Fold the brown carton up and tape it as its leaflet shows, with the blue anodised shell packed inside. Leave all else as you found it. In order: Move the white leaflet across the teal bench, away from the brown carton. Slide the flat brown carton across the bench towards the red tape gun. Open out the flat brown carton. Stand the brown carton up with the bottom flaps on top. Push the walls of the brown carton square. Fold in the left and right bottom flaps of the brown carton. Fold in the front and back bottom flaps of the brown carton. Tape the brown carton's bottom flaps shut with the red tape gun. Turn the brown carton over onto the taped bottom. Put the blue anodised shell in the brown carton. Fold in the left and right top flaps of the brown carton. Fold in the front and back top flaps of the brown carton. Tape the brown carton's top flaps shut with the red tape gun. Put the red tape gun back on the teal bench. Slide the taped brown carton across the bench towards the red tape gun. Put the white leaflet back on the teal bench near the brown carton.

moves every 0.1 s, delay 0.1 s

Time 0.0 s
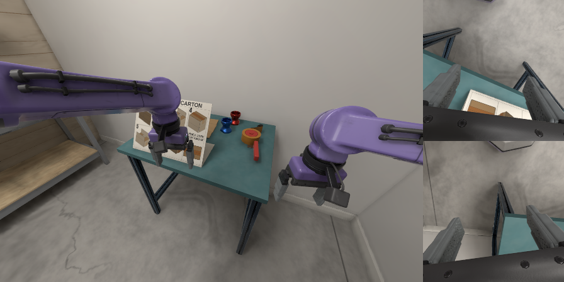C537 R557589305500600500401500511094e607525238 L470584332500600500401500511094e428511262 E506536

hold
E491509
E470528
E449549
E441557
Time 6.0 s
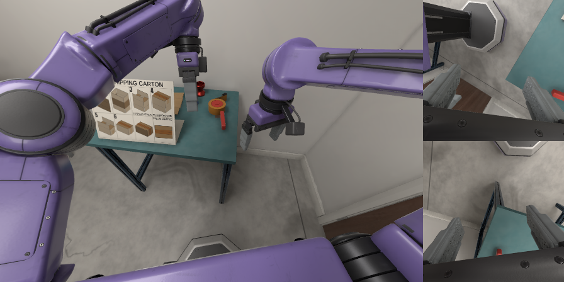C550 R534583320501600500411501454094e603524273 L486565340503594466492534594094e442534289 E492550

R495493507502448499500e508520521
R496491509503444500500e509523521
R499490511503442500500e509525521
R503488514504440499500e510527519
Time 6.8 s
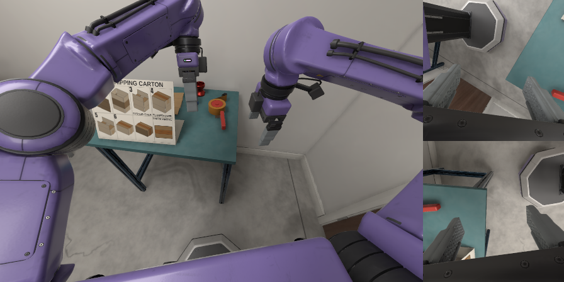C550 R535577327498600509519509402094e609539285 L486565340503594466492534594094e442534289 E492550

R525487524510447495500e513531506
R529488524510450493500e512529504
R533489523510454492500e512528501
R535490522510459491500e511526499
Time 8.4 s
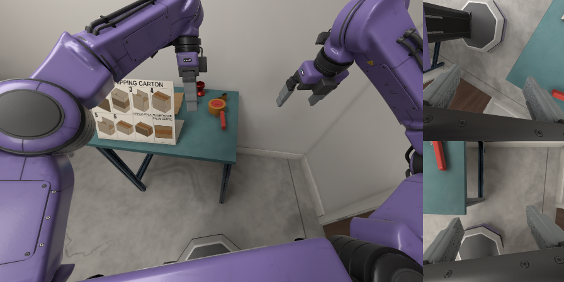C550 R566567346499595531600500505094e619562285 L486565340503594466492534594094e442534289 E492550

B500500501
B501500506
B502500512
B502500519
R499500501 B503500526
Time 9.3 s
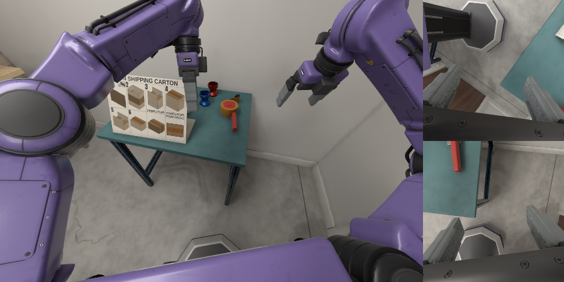C550 R566567347499595531600500505094e619562285 L485565340503594466492534594094e442534289 E492550

B507500556
B508500560
B509501565
R499500500500499500500 B509501570
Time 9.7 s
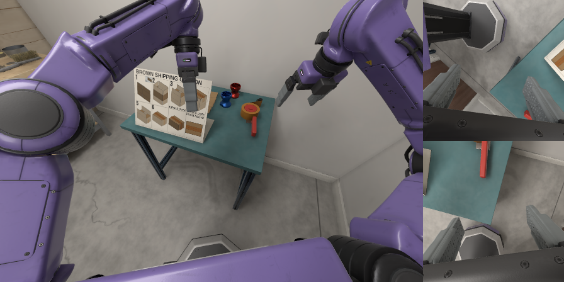C550 R565567347499595531600500505094e619562285 L485565340503594466492534594094e441534288 E492550

L499500500 B509501574
B510501577
B511501580
B511501584
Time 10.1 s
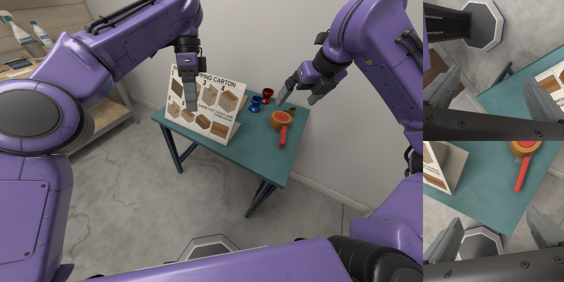C550 R565567347498595531600500506094e619562285 L485565340503594466492534594094e441534288 E492550

B511501586
B511501588
R499499499 B512501589
B512501590
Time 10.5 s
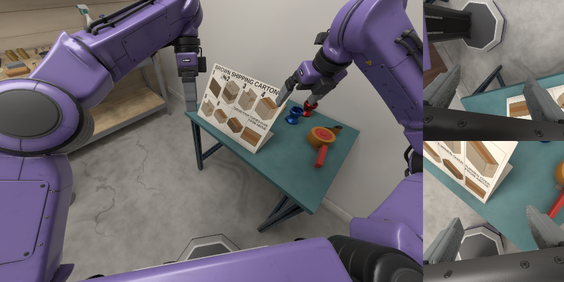C550 R565567347498595531600500506094e619562285 L485565340503594466492534594094e441534288 E492550

B512501590
L499500500 B512501590
B512501590
B511501589
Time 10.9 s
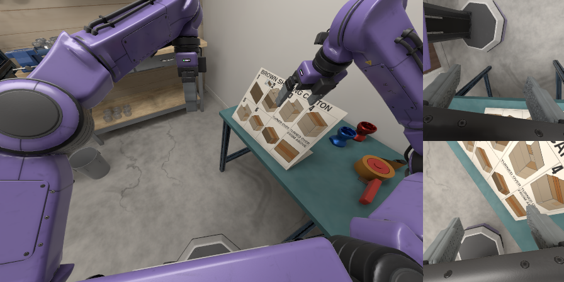C550 R565567347498595531600500506094e619562285 L485565340503594466492534594094e441534288 E492550

B511501588
B511501585
B511501583
B511501580
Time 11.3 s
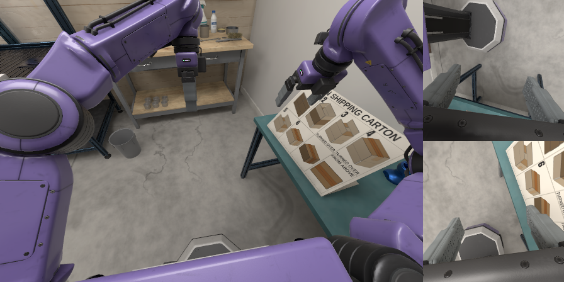C550 R565567347499595531600500506094e619562285 L485565340503594466492534594094e441534288 E492550

B510501577
B509501572
B509501568
R501499499 B509501564
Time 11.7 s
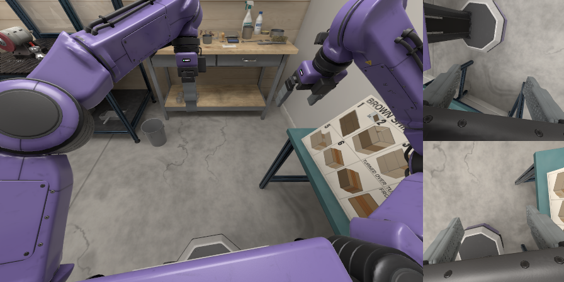C550 R565567347499595531600500506094e617562288 L485565340503594466492534594094e440534287 E492550

B508501559
L501500500 B507501553
B506501548
B505501542
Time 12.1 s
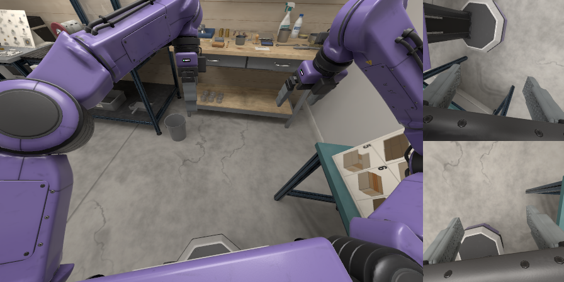C550 R565567347499595531600500506094e618562287 L485565340503594466492534594094e441534288 E492550

B504501536
R501500499 B504501530
R501500499 B503501524
B502501517
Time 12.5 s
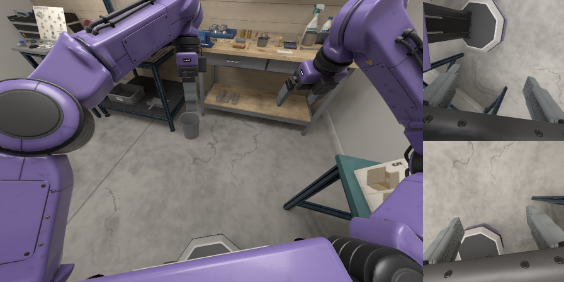C550 R565567347499595531600500506094e619562286 L485565340503594466492534594094e441534288 E492550

R501500499500501500500 L502500499 B501501511
L502499499
B501501498
B504501491
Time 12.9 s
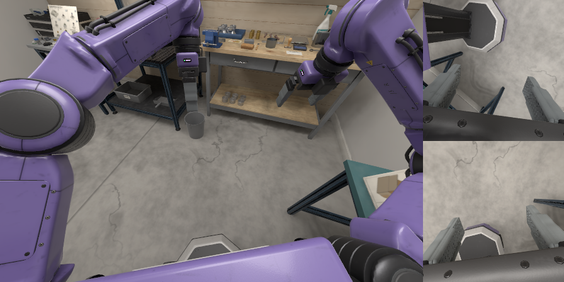C550 R566567347499595531600500505094e619562285 L486565340503594466492534594094e442534289 E492550

B507501484
R500500501 B509500477
B511500470
R501500499 B514500464
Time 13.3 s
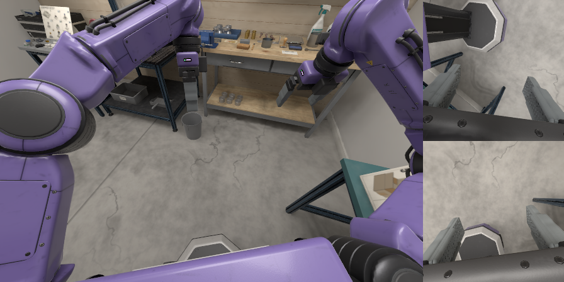C550 R566567346499595531600500505094e619562285 L486565340503594466492534594094e442534288 E492550

R501500499 L501500500 B516500459
R501500500 B518500453
B521499447
L501500500 B523499440
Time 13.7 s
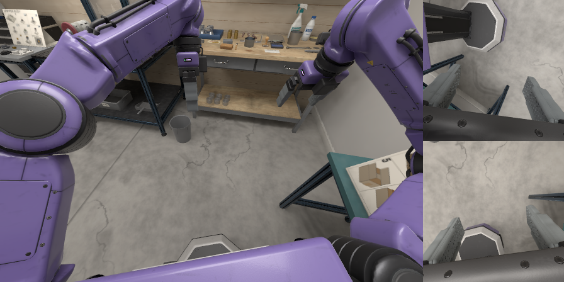C550 R566567346499595531600500505094e620562283 L486565340503594466492534594094e444534291 E492550

B525499434
B527498430
R501500499 B529498425
B531498421
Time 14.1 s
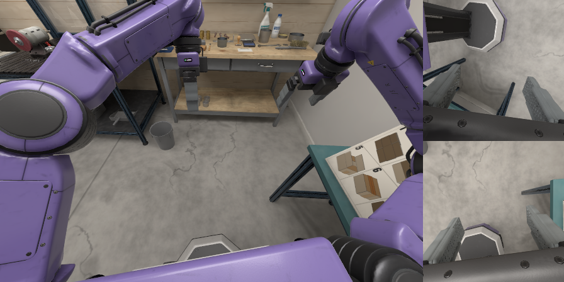C550 R566567346499595531600500505094e619562284 L486565340503594466492534594094e442534289 E492550

L501500500 B532497418
B534497414
B535497412
B536496411
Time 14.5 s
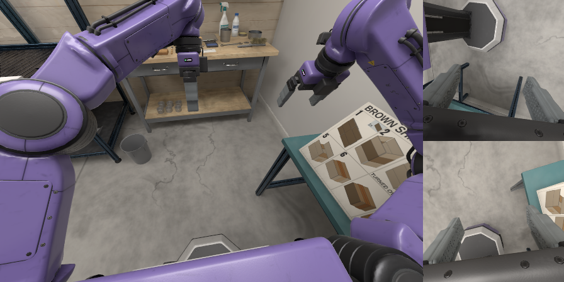C550 R566567346499595531600500505094e620562284 L486565340503594466492534594094e443534289 E492550

B536496408
B537496408
B538496409
B539496407
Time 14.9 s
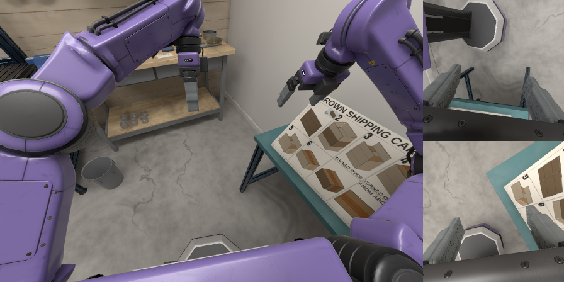C550 R566567346499595531600500505094e619562284 L486565340503594466492534594094e443534288 E492550

B539496408
B538496408
B538496409
B538496411
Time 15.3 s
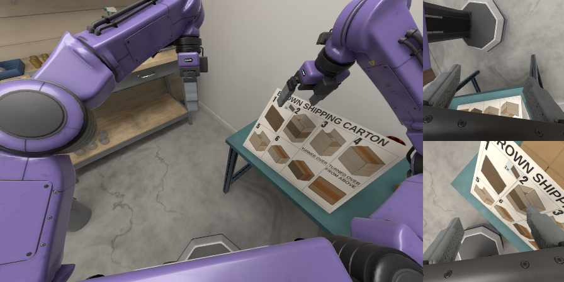C550 R566567346499595531600500505094e620562284 L486565340503594466492534594094e443534288 E492550

B537496413
B536496415
B536496417
B535496420
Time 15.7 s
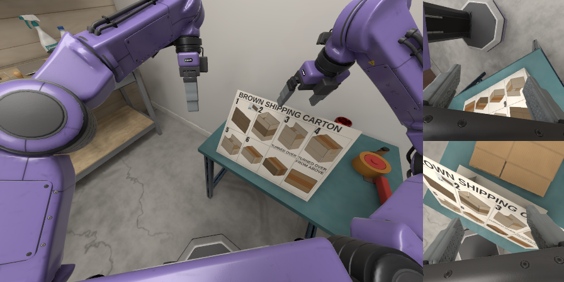C550 R566567346499595531600500505094e620562284 L486565340503594466492534594094e443534288 E492550

B533496423
B532497426
B531497430
B529497433
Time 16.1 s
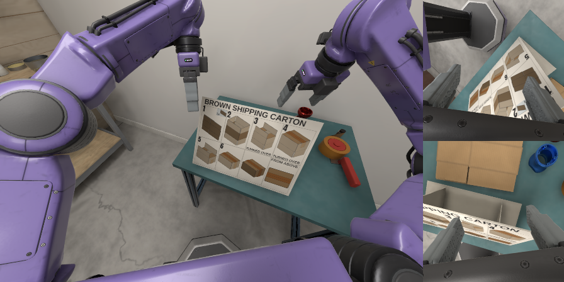C550 R566567346499595531600500505094e619562284 L486565340503594466492534594094e442534288 E492550

B527497437
B525497442
B523497447
B520498453
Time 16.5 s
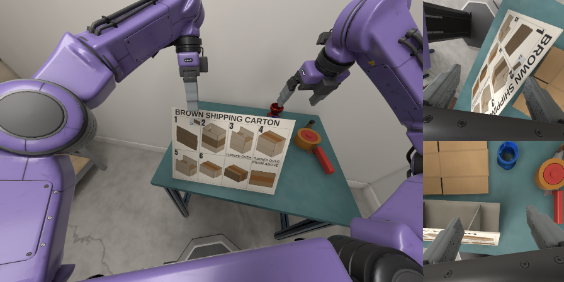C550 R566567346499595531600500505094e619562284 L486565340503594466492534594094e442534288 E492550

R499500500 B518498459
L498499499 B516498463
B514498467
R499499500 B512498474
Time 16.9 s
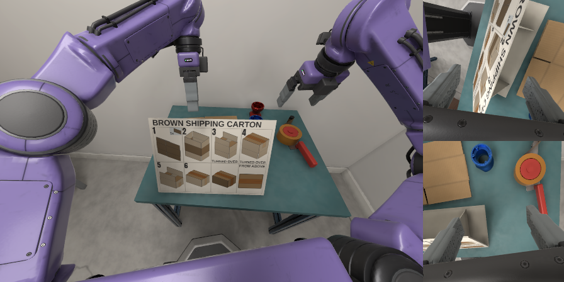C550 R566567346499595531600500505094e619562284 L486565340503594466492534594094e443534288 E492550

B509498480
B507498485
R498500499 L498500499 B504499490
hold
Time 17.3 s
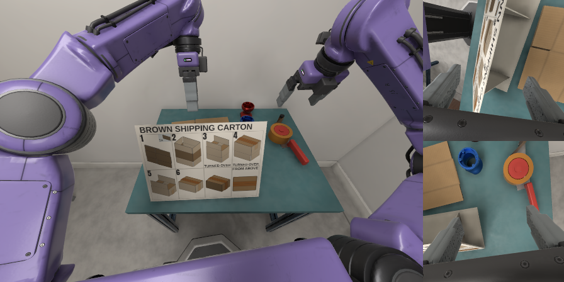C550 R566567346499595531600500505094e619562284 L486565340503594466492534594094e442534289 E492550

hold
hold
hold
hold
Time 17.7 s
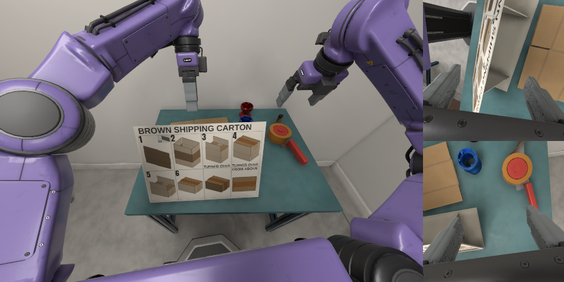C550 R566567346499595531600500505094e619562285 L485565340503594466492534594094e442534289 E492550

hold
L500500500
hold
hold
